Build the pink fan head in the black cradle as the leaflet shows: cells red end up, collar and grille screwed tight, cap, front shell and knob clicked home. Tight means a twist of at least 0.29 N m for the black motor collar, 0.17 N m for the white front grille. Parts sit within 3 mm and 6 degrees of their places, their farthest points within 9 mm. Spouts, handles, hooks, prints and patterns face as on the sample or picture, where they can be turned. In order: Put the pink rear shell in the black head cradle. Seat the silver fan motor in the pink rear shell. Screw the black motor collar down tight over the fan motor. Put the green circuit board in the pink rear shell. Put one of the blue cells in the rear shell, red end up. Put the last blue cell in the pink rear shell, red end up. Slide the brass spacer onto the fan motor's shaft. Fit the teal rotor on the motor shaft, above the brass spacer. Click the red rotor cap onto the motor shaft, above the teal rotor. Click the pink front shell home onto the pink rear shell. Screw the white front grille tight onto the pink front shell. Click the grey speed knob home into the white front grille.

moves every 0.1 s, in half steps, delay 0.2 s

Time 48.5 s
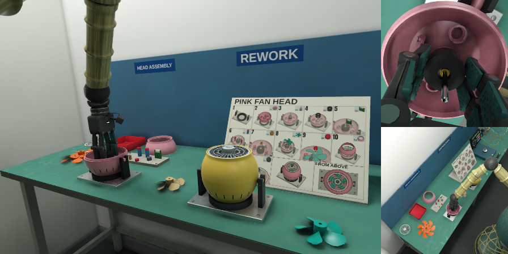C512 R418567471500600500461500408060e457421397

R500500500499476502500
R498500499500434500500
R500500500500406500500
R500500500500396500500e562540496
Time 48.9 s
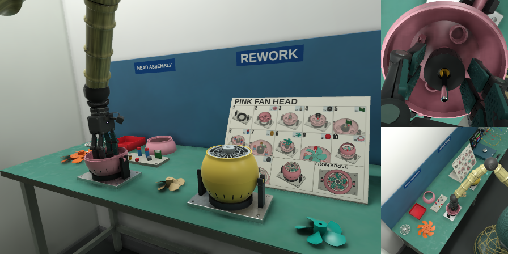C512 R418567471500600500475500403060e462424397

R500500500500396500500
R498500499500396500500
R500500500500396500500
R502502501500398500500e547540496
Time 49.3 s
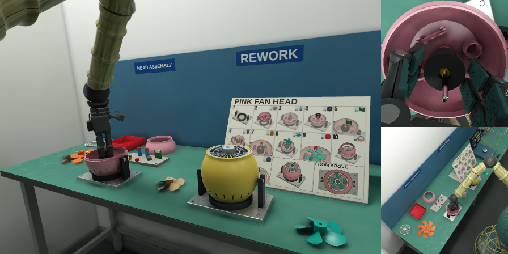C512 R418567471500600500550500414061e475433396

R500500500500398500500
R498500499500396500500
R500500500500396500500
R500500500500396500500
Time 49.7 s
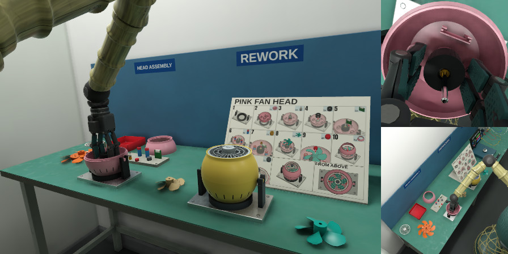C512 R418567471500600500597500475061e485442395

R498500499500396500500
R498502499500396500500e523534499
R500500500500396500500
R500500500500398500500
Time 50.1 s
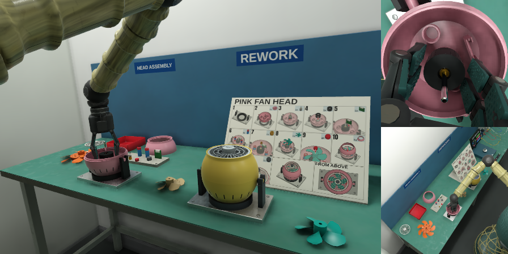C512 R418567471500600500586500551061e492451395

R500500500500398500500
R500500500500396500500
R500500500500396500500
R498500499500396500500
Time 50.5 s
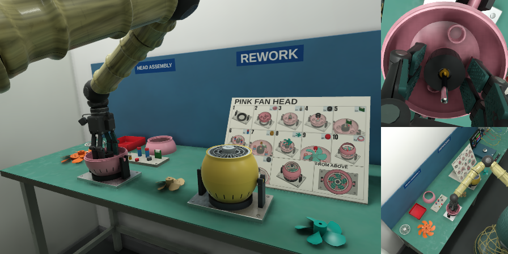C512 R418567471500600500524500597060e497458394

R498500499500396500500
R500502500500396500500
R500500500501396498500
R500500500500396500500
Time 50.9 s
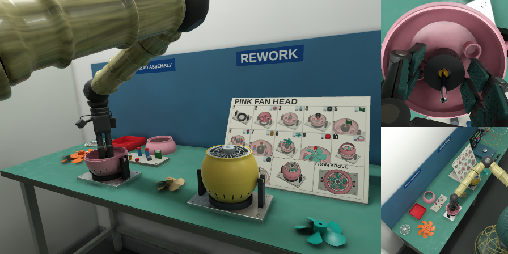C512 R418567471499600500448500585060e500464394

R498500499500396500500
R500500500500398500500
R500500500500396500500
R500500500500396500500
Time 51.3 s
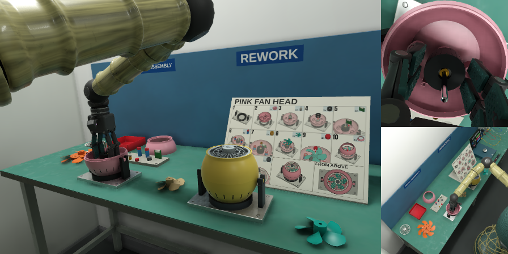C512 R418567471500600500403500523060e502469393

R500500500501420498500
R500500500501462498500
hold
R498500499
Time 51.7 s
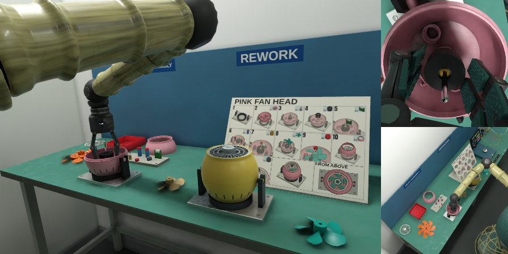C512 R418567471500600500409500459060e503471393

R498500499500500500475
R500500500
hold
hold
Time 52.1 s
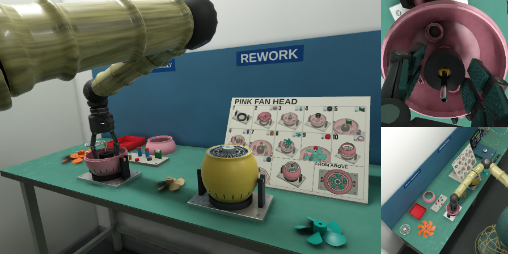C512 R418567471500600500409500458051e503471393

R500500500500524500500
R500500500499564502500
R498500499499592502500
R498500499500600500500
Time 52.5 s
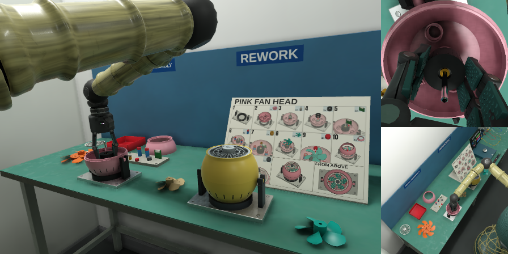C512 R418567471500600500404500471049e502470393

R498500499500602500500
R500500500500602500500
R500500500500602500500
R500500500500602500500
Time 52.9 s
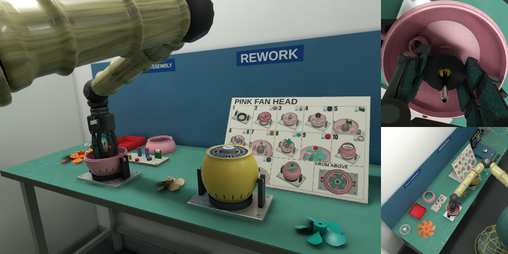C512 R418567471500600500411500545049e500466394

R498500499500602500500
R498500499502602501500
R500500500502600501500
R500500500500600500500
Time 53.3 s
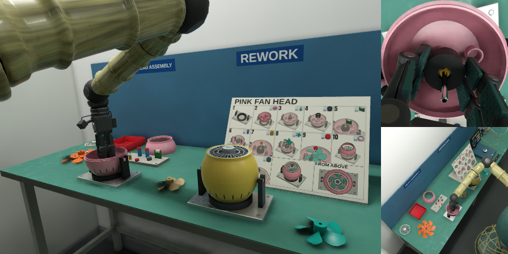C512 R418567471500600500468500595049e498460394

R500500500500602500500
R500500500500602500500
R498500499500600500500
R500500500500602500500
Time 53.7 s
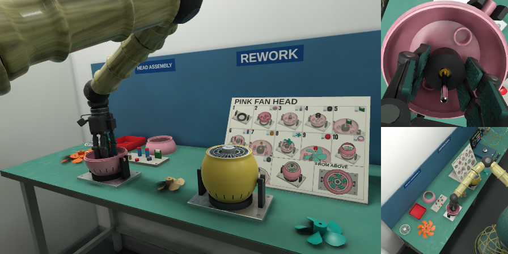C512 R418567471500600500543500590049e495455395

R500500500501602498500
R500500500501602498500
R500500500500578500500
R500500500500538500500
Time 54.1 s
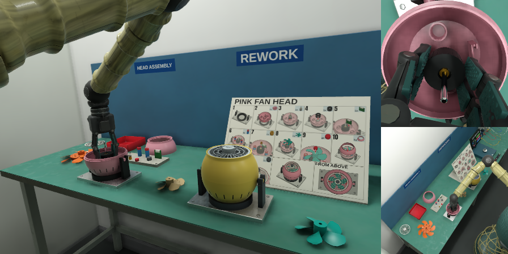C512 R418567471500600500594500535049e490448395

hold
hold
R500500500500508500512
hold
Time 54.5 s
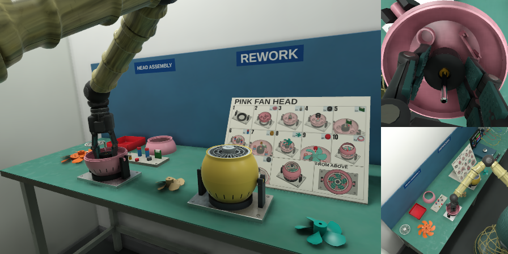C512 R418567471499600500599501513049e489447395

hold
hold
hold
hold
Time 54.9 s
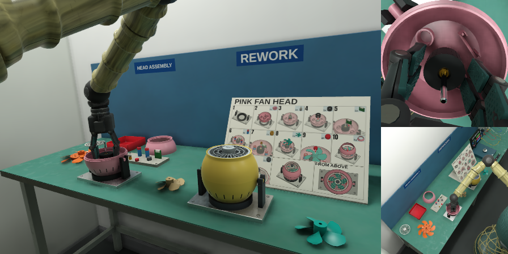C512 R418567471499600500600501510061e489446395

R500480500
R500458500
R500432500
R503416503502496499461
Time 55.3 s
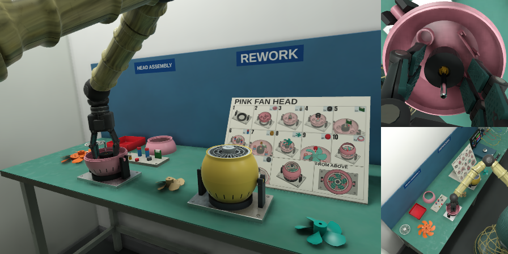C512 R418563471500600500600500510061e489444394

R520426517510486501500
R536450532516476503500
R547474539518472503500
R546488541519472506500
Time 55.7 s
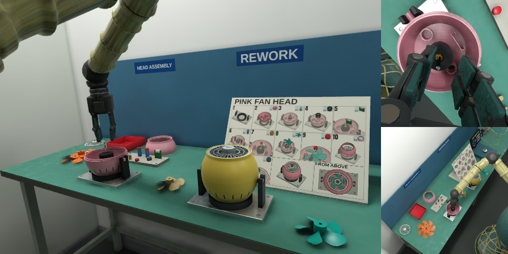C512 R422548475499600507598500519022e493438387

R546496541519470508500
R547500539519470508500
R547506539519470508500
R544506541519470508500
